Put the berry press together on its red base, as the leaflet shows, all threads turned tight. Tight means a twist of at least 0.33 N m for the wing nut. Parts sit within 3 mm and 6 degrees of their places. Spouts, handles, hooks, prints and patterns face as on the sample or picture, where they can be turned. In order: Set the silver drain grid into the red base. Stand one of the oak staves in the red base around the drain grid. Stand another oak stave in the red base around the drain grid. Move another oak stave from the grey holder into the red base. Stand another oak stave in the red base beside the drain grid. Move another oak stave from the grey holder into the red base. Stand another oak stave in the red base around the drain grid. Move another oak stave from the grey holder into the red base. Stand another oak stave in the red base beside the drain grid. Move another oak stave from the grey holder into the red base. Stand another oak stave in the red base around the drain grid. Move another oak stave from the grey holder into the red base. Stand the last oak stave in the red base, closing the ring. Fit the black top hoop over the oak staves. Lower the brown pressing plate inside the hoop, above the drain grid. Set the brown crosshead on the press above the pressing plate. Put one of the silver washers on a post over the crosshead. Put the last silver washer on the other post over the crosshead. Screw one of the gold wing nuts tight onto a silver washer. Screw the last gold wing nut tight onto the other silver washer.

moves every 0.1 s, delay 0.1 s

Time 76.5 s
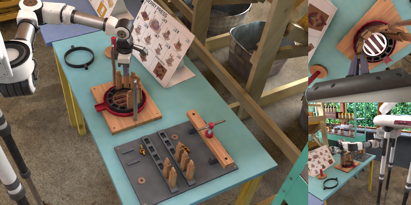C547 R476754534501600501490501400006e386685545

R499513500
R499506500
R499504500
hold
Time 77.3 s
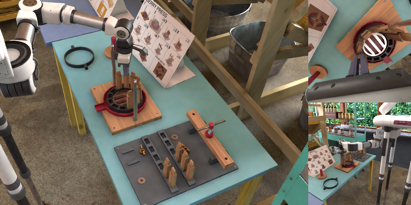C547 R476754534502600500490500400006e386685545

R499521500
R499522500
R499520500
R499513500e501507500
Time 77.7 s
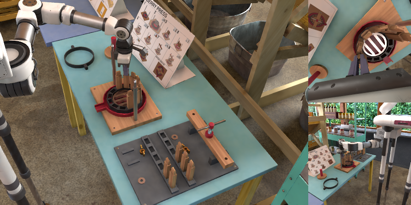C547 R476754534502600500490501400006e386685545

R499506500e501504500
R499504500e501502500
Re501500500
hold
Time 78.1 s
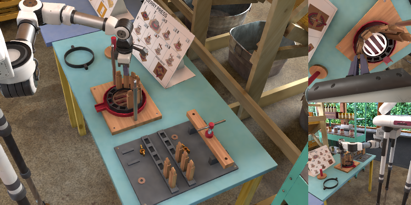C547 R476754534501600500490500400006e386686545

hold
R499504500500500501510
hold
hold
hold
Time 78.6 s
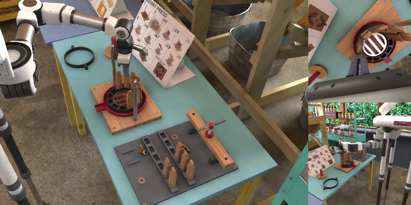C547 R476754534502600500490500400006e386686545

hold
hold
R500498500
R500489500
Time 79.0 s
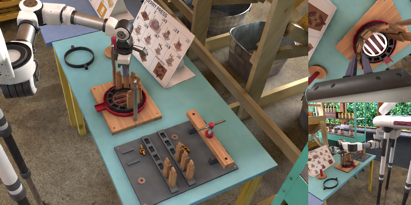C547 R476755534501600500490500400016e386686545

R501480499500501500503
R506473494500503500500
R512472486500505501500
R523478473500510501500
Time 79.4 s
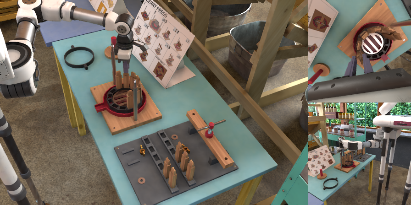C547 R478745532500600500486500401019e388680545

R532486462500514500500
R537490457500516500500
R538490456500516500500
R537491456499516500500
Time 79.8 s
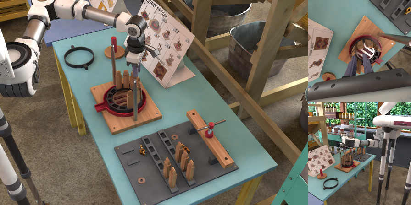C547 R492739515500600500466500406019e406678544

R536492455499516500500
R535493454500516500500
R534495453500516499500
R532497452500516499500
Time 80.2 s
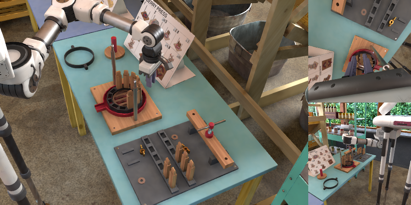C547 R506736495500600500445500416019e426676539

R530500451500516500500
R527503449500516500500
R525505447500516500500e544508476
R523507447500516499500
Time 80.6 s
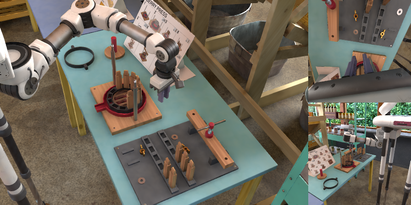C547 R516737474500600500427500431019e445677529

R523508447499516499500
R522509447499516500500
R521509447500516500500
R520513451500515499500
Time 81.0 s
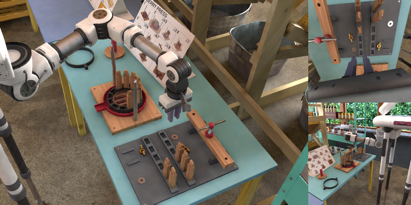C547 R525741451500600500413500450019e461680516

R517517458500513499500
R511521474500508500500
R504521489
R501514499
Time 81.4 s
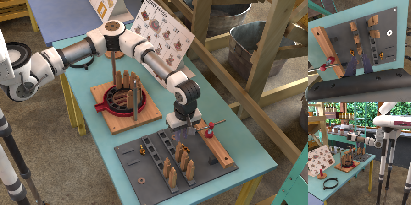C547 R529749439500600500408500461019e468685507

hold
hold
hold
R500506500499498500500
R500512500499497500500
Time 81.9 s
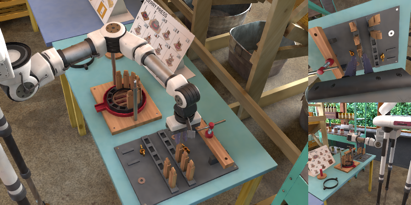C547 R529750439500600499408500460019e468686507

R500516500500497500500
R500516500
R500516500
R500513500
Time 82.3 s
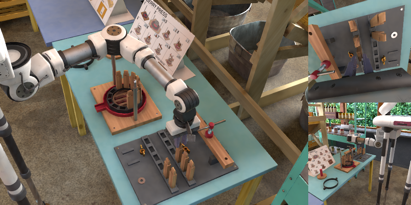C547 R529757439500600499409500458019e469689507

R500508500
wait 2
R500499500500500500481
hold
R500500500
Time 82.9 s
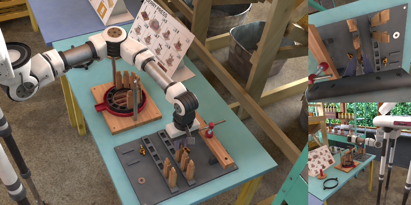C547 R529759439500600499409500458019e469690507

hold
hold
hold
hold
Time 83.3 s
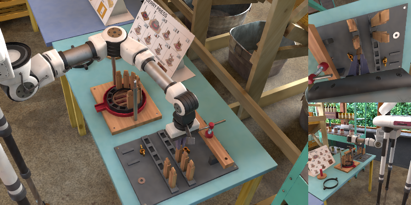C547 R529759439500600499409500458006e469690507

hold
R500490500
R499480501
R493472506500502499500
R485472512500505500500
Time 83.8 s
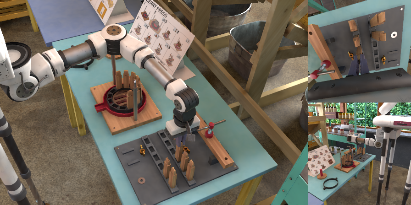C547 R528752440501600499409500459006e467686508

R473478521500510500500
R463486529500513501500
R457490534500514500500
R456490535500514501500
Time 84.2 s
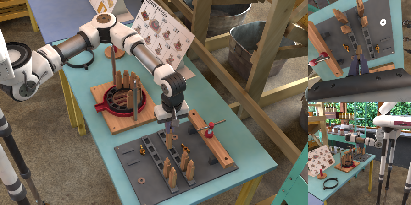C547 R515745452501600499403501474006e456682521

R456490534500514501500e456498533
R456490534500514501500
R455491534500515501500
R456491534500515501500
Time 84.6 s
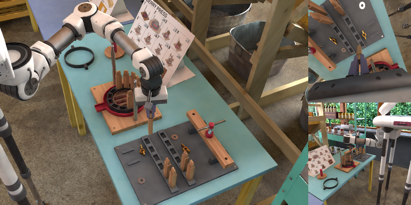C547 R497741466501600499400501494006e436680535

R456491534500514500500
R456490534500514500500
R457491535500515501500
R459492537500515501500
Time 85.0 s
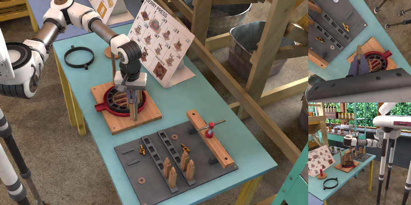C547 R480737481501600499401501515006e413680543

R463495541500514501500
R467498545500514500500
R473501548500514500500
R479504551500514500500e454515496
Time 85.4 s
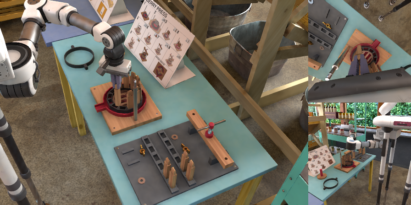C547 R466736499501600498406501535006e387684545

R485507553501515501500e463516496
R488510554501515501500e471512495
R490515549501513500500e475513495
R492520541500511500500e482514496
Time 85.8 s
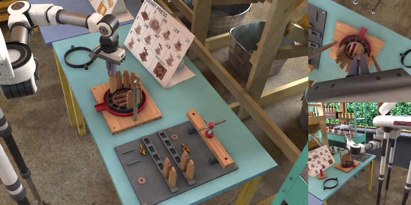C547 R462740521500600498415501553006e374690544

R496522525501507500500
R499521510501503500500
R501513501
hold
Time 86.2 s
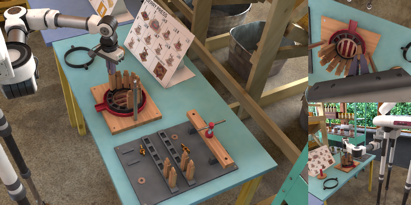C547 R461748528500600499419501558006e371694543

hold
hold
R500503500
R500506500
R500509500
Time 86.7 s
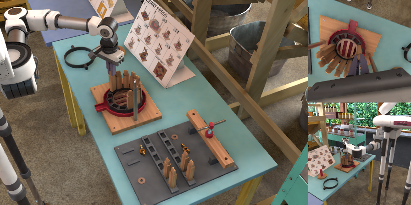C547 R461749528500600499419501558006e371695543

R500510500
R500512500
R500515500
R500517500
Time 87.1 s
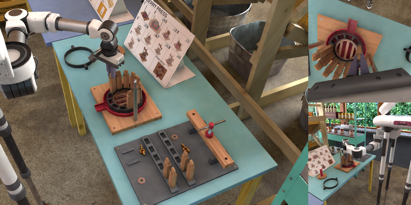C547 R461754528500600499419501558006e371697543

R500516500
R500512500
R500511500
R500507500
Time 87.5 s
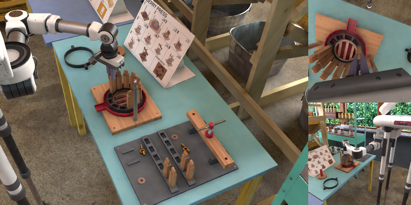C547 R461755528500600499419501558006e371697543

R500502500
R500501500
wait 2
R500501500500500500510
hold
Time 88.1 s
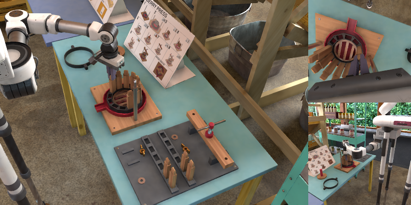C547 R461755528500600499419501558006e371697543

hold
hold
hold
hold
R500494500
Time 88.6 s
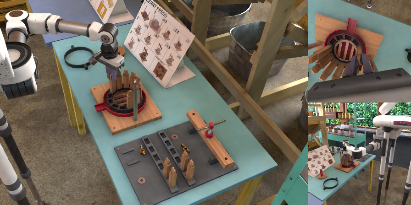C547 R461755528500600499419501558016e371697543

R500484500
R501473497500499500503
R502465492500497500500
R506464480500494500500
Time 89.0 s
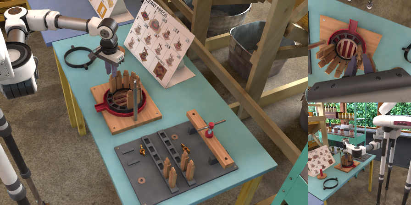C547 R461745526500600499418501557019e372692543

R511470464500490500500
R515479452500488500500
R517486446499487500500
R519490445499486500500
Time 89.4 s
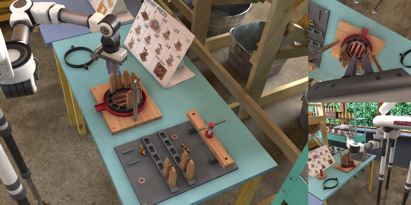C547 R466735508500600500410501543019e383685545

R521493446499485500500
R524496447500485500500
R527499448500485500500
R530502449499486500500
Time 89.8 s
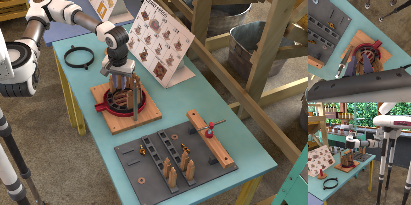C547 R475733486500600500403500523019e405679544

R532505451499486500500
R534507452500485500500
R534507453500485500500
R534507453499486499500e556500475
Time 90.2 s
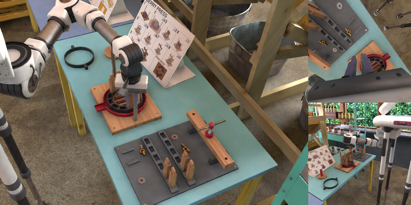C547 R488736465499600500400499503019e431675536

R534507453499486499500e554502471
R535508453500485499500e553503467
R535507453500485500500e550500463
R534507453500486500500e546502461
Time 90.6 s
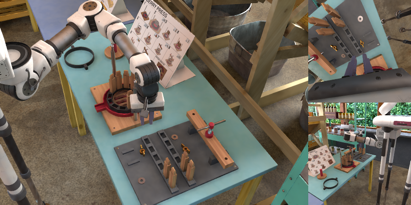C547 R501739445500600500402499482019e453676522

R534507453500486499500
R533510455500486499500
R531515459500487499500
R523519470499491499500
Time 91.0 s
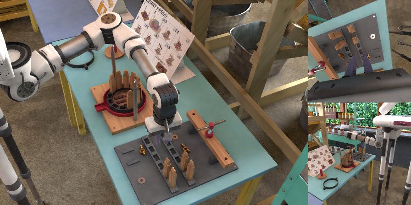C547 R514743426500600500407500463019e469678504

R512522485499495499500
R503518497
R501509500
R500502500
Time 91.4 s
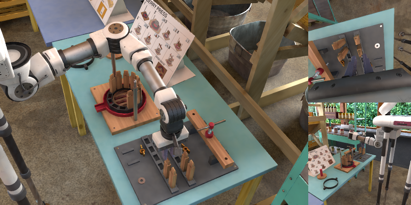C547 R517750422500600499409500459019e472681501

hold
hold
R500507501
R500513500500499501500
R500517500
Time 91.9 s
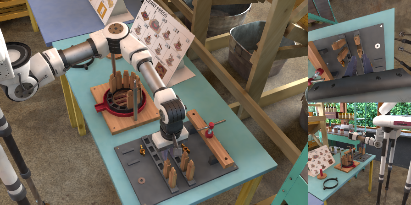C547 R517752422500600499409500459019e472683501

R500516500
R500514500
R499512500
R500508500
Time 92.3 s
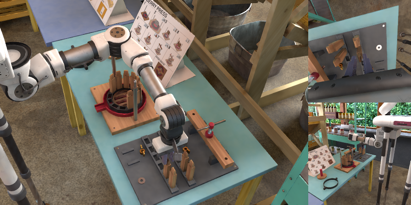C547 R517758422500600499409499458019e472686500

R500503500
hold
R500499500500500500481
hold
R500500500
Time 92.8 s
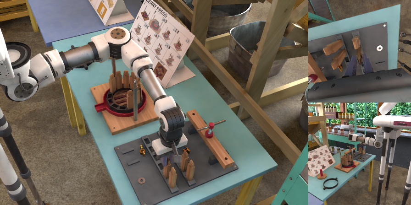C547 R517759422500600499409499458019e472686500

hold
hold
hold
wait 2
R500490500
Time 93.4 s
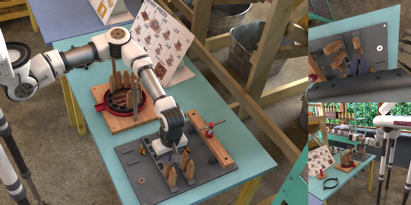C547 R517759422500600499409499458006e472686500

R499480501
R495473506500501500500
R488472513500503500500
R478476525500505500500
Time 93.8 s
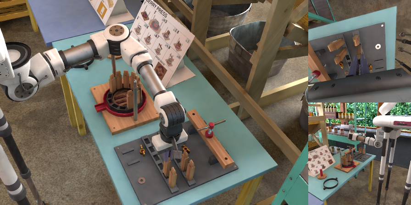C547 R516751424500600499409499459006e470681503

R469484535501506500500
R465488540500507500500
R464488540500507501500
R463488540500507501500
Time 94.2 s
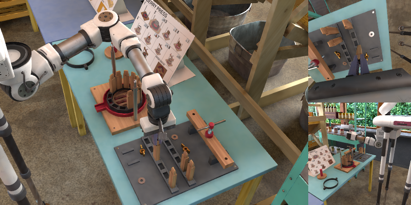C547 R504744438501600499406500467006e456676519

R463489541500507501500
R464489542500507500500e451499533
R465490543500507500500
R467493544500507501500
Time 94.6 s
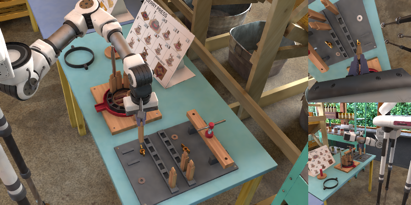C547 R489739456501600499403500477006e436675534

R468495545500507501500
R470497546501507500500
R472499548501508500500
R474501549500508501500
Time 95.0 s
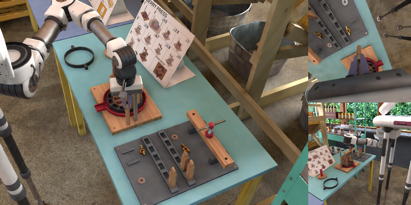C547 R477737475501600499401501487006e412676543

R476503550500507501500
R477504550500507500500
R477504550501507500500
R477504550501507500500
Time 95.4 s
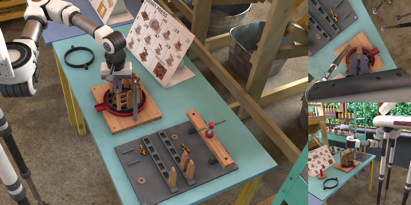C547 R468739496500600499400500498006e388680545

R477506549501507500500
R479510546500507500500e459515493
R483515538500506500500
R490519523
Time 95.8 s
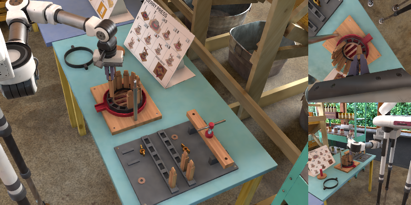C547 R459742515501600499400501508006e371686543

R496519509
R499513501
hold
hold
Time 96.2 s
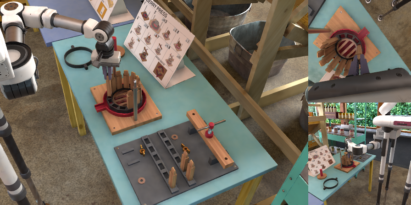C547 R458748520501600499400501509006e369688542

hold
R501503500500501501500
R501506500
R501509500
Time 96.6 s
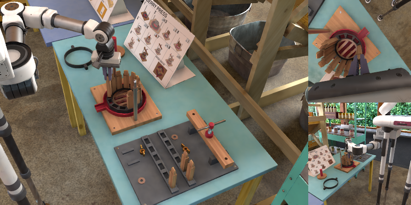C547 R458749519500600499401500510006e370689543

R500510501
R500513500
R500516500
R500517500
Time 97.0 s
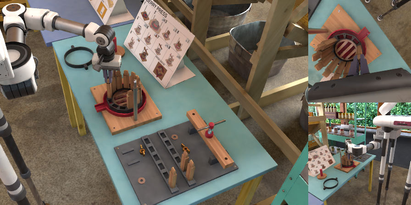C547 R458754519500600499401500510006e370691543

R500516500
R500512500
R500511500
R500507500
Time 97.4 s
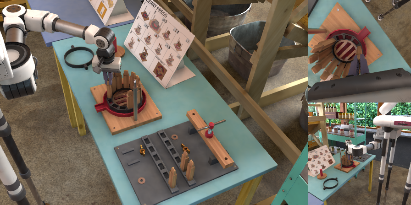C547 R458755520500600499401500510006e370691543

R500502500
R500501500
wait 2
R500501500500500500510
hold
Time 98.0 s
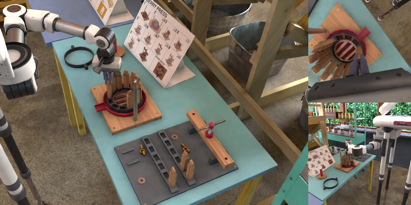C547 R458755520500600499401500510006e370691543

hold
hold
hold
hold
R500494500
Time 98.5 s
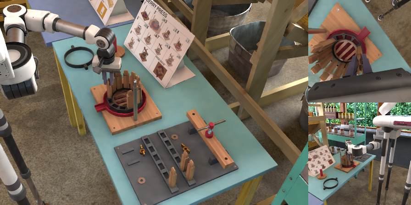C547 R458755520500600499401500510016e370691543

R500484500
R501476495500499500503
R504472486500498500500
R508474473500496500500
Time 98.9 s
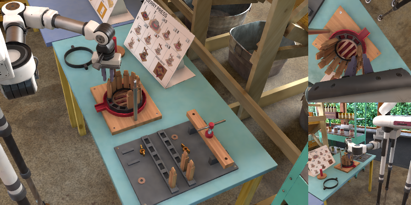C547 R458747517500600499400500509019e371687543

R512479458500494500500
R515485449500493500500
R517488446500493500500
R520490447499493500500
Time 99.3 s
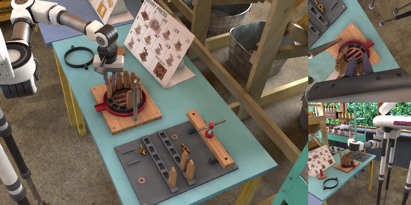C547 R463739498500600500400500500019e386681545

R525491448499493500500
R530494451499493500500
R536497455500493500500e567494492
R540500459500493500500
